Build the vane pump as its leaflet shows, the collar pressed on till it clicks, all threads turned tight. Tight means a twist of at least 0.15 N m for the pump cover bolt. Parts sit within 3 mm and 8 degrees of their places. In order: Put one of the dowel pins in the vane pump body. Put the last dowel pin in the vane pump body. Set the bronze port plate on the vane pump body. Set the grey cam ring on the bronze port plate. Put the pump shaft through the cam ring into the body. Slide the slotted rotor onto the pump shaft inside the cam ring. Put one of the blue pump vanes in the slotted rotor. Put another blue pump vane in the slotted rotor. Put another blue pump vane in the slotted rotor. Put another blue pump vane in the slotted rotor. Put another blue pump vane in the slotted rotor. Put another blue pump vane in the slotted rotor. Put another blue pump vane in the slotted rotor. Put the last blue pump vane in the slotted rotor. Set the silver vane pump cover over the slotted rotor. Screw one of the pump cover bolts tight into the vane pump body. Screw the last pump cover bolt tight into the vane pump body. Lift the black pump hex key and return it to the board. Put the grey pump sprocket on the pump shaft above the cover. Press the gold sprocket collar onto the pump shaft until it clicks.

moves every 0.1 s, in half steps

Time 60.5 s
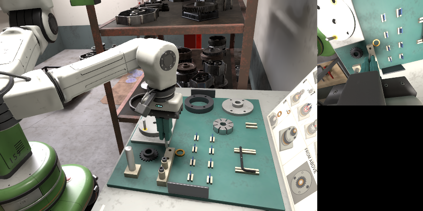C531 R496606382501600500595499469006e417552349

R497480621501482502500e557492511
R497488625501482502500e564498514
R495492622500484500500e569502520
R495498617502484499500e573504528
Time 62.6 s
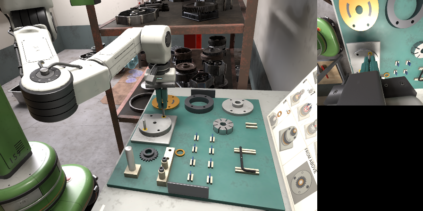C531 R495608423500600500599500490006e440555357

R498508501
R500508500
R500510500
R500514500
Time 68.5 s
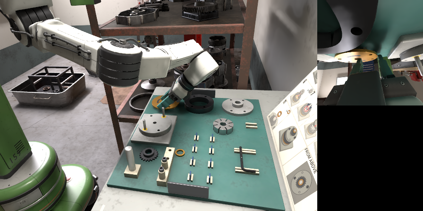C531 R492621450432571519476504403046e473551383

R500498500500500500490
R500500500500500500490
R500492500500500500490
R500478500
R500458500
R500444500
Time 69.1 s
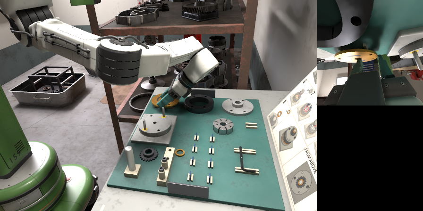C531 R492617450432571519476503403046e473549383

R498438488
R492442468e480460470
R487452439e466462457
R480462414e451466444
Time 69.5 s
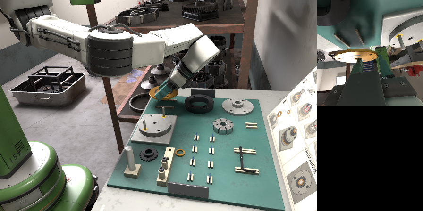C531 R491606443432571519476503403046e469541377

R475468396e438474437
R474472389e435474439
R473480392e439474448
R474486398e448460461
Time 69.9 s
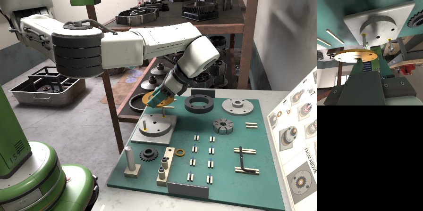C531 R486601421432571520476504403046e456536365

R479498416e462462475
R488514441500500500500
R493520470
R498514488
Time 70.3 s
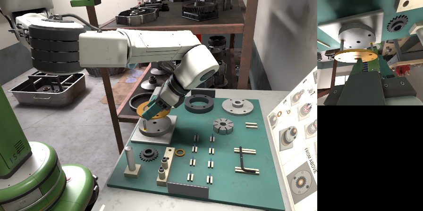C531 R483603408432571519476503403046e450532361

R499508498
hold
R501498502
hold
hold
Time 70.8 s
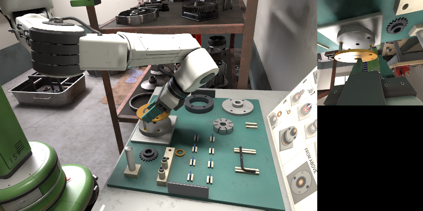C531 R483605407432571519476503403046e450533360

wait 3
R500500500504500500500
R500504500
R500506500
R500506500
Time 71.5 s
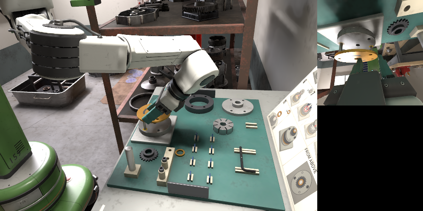C531 R483606407432570520476504403046e450535360

R500512500
R500520500
R500528500
R500530500
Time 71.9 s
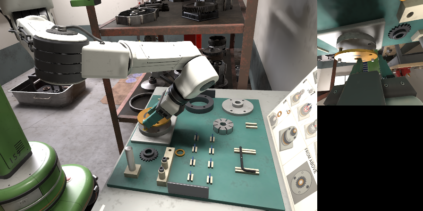C531 R483610407432570520476504403046e451538361

R500526500
R501520502
R500512500
hold
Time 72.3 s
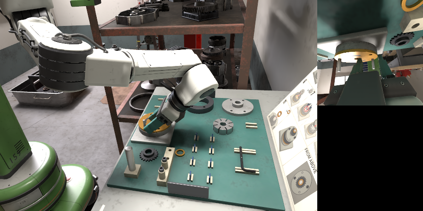C531 R483615407432570520476504403046e451541361

hold
hold
hold
hold
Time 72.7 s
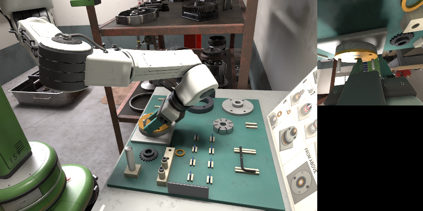C531 R483615407432570520476504403046e451541361

hold
hold
hold
hold
R498500501502500499510
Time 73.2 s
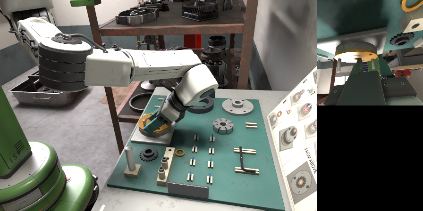C531 R483615407432570520476504403046e451541361

R498500501502500499506
hold
hold
hold
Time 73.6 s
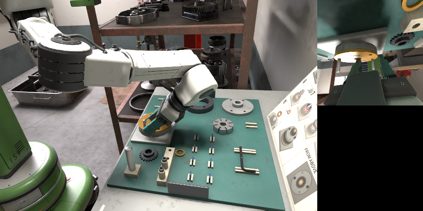C531 R482615407432570520476505403052e451541361

R500500500500500500500
R500494500
R500484500
R500468500
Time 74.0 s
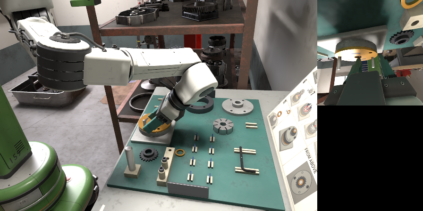C531 R482613407432570520476505403052e451540361

R500456500
R510452506497500495500e502462499
R535462525494500480500e510460506
R566478545489500465500e527464518
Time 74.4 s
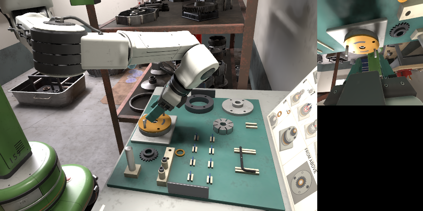C531 R487605411439577518476504403052e451533361

R589504564486500455500e539480527
R605518576484500452500e551494537
R611528580486500451500e557500545
R610532578486500451500
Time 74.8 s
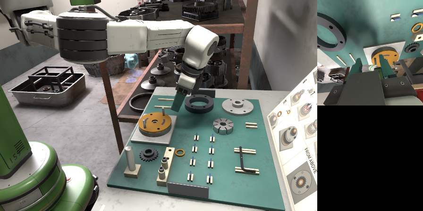C531 R509609426468594509478502403052e461531368

R606536574485500449500
R594536564487500453500
R567540546491500464500
R542536528494502476500
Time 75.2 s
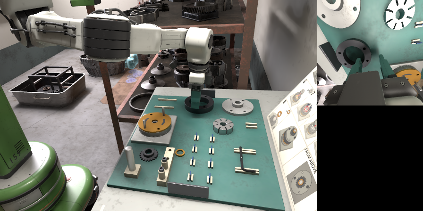C531 R526617438496600501478500402052e470534377

R519526510
R504514503
R499506498499500498500
hold
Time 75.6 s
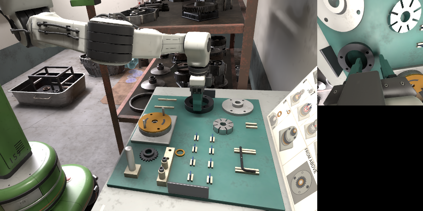C531 R527619439500600500477500403052e471536379

hold
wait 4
R498506501500500500484
R498514501e505502504
R500520500
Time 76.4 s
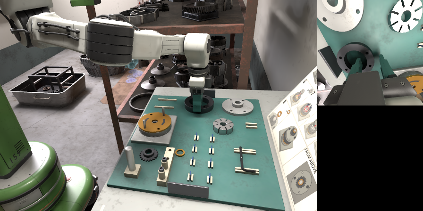C531 R527621439500600500477500403052e471537379

R500522500
R498522501
R500516500
hold
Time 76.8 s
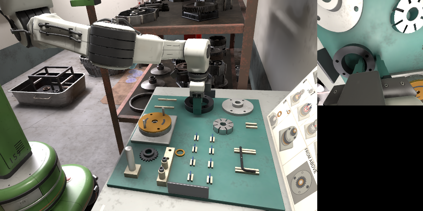C531 R527625439500600500477500403036e472539379

hold
R500500500
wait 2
R499500498500500500464
hold
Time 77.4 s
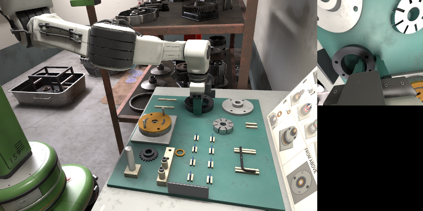C531 R527626439500600500477500403036e471540379

hold
hold
hold
hold
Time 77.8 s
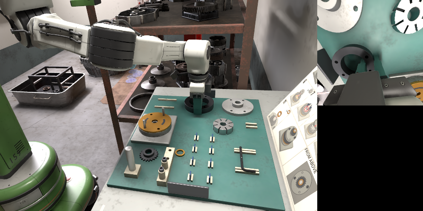C531 R527626439500600500478500403024e471540379

R500498500
hold
R500496500
R500492500
R500478500
R497454499
R491428496
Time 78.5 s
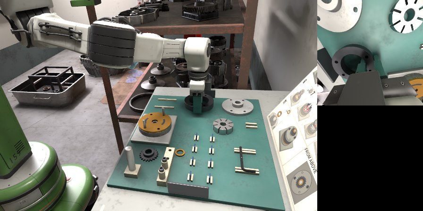C531 R527622439500600499477498403024e471538379

R480404483e471440470
R461404468e456436458
R438422451e434444442
R419448436e415460431
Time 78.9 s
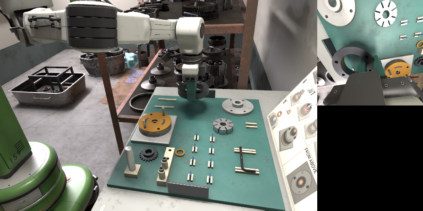C531 R519605432500600499478499403024e463526371

R411466429e403468431
R407480429e396476434
R406488427e390482440
R409496428e391486451
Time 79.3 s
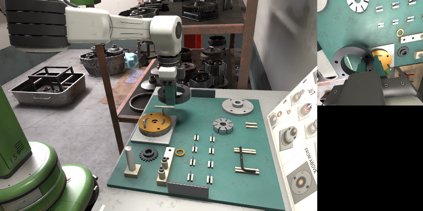C531 R500601417500600499478499403024e443520357

R415502431e393492459
R429510446e409504468
R452520464e437512479
R475522482e468514490
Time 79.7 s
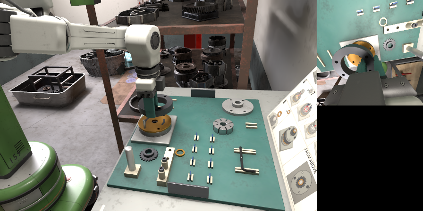C531 R486604405500600499477499403024e425521350

R490514494e487512496
R497502499e496508500
Re496500500
hold
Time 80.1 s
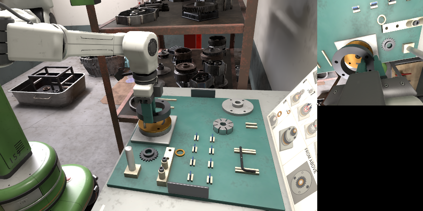C531 R485607404500600499477499403024e424522350

hold
R499494503504500500500
hold
R500494500504500498500
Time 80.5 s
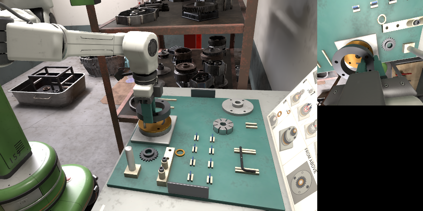C531 R485607404499600499477499403024e424522350

hold
R498494501504500498500
hold
hold
R499496503504500500500
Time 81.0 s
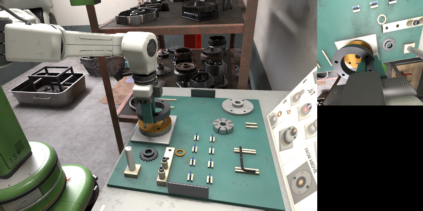C531 R484607404500600499478500403024e423522349

R499500503
R499502503
R501502502504500498500
R500508500
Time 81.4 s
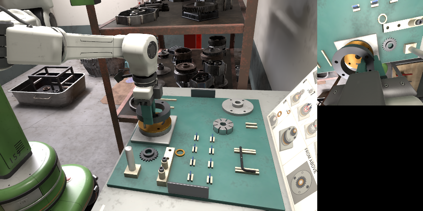C531 R484609404500600500478500403024e423524349

R498514501
R499518503
R499520503
R500518500
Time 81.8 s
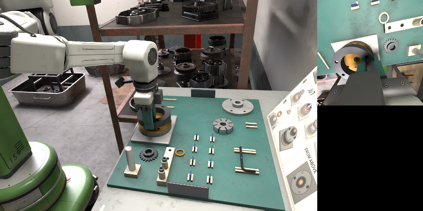C531 R484614404500600500477500403024e424528349

R500514500e504504503
R501504502e504496503
Re501496502
R498496501
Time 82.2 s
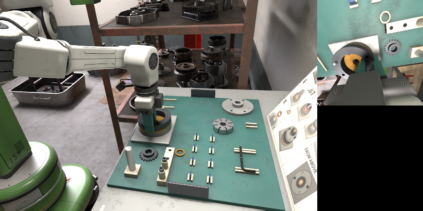C531 R484616404500600500477501403024e425528349

hold
hold
R498502501500500500512
hold
hold
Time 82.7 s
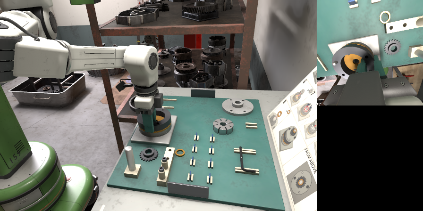C531 R484616404500600500477500403024e425528349

hold
hold
hold
R500492500
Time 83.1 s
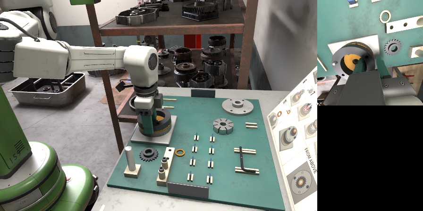C531 R484616404500600500477500403036e424529349

R500480500
R500466500
R500454500
R495446487500490500500
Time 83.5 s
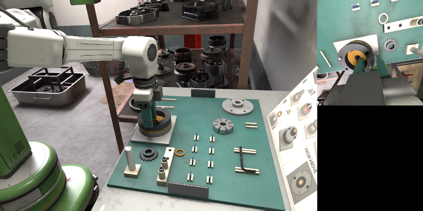C531 R484609404500600500478501402036e423524349

R487444462500474500500
R475450430500456500500
R466460403500442500500
R462470387498436501500
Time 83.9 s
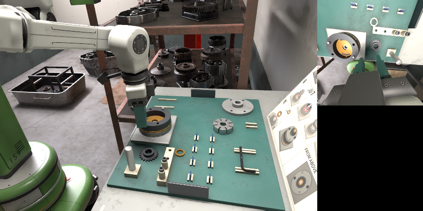C531 R479599388500600501512501401036e409516348

R460478383498434501500e407480503
R465492397500438500500e426492505
R473512422500448500500e449506502
R484530452498466501500
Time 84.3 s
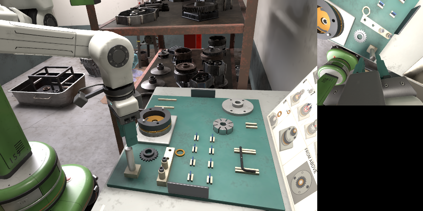C531 R473599368500600501550500413036e393514348

R492540480498484501500
R498540496
R501536502
R501528502
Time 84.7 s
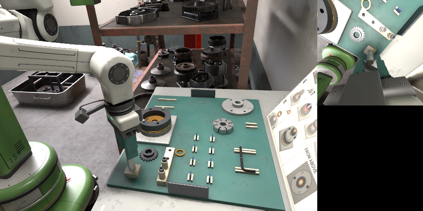C531 R472607367500600500553500415036e393520347

hold
hold
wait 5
R500500500500500500464
hold
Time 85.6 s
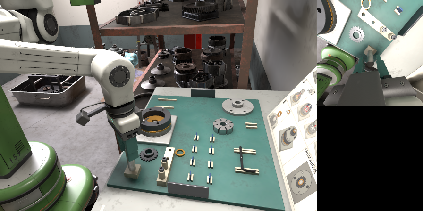C531 R472608367500600500553500415036e393521347

hold
hold
hold
hold
